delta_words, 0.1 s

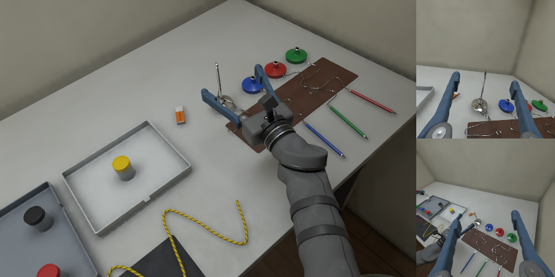R 230 231 629, -83 50 26, 30 0 95, 124. L 3 480 535, -46 -4 89, 89 -2 46, 124. Camera 618, -9 78 62, 99 11 0

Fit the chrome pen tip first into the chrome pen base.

R right 0 tipaway 0 L right 4 up 11 near 7 tipaway 0
